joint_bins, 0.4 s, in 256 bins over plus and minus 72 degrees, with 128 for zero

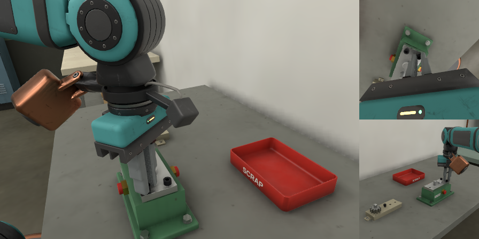R joints 48 -11 112 0 79 -168, 380 -353 91, 0 0 -100, -87 -49 0, 11. Camera 279 -635 323, 47 78 -42, 84 -54 -7

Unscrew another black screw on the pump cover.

128 128 128 128 128 128 60
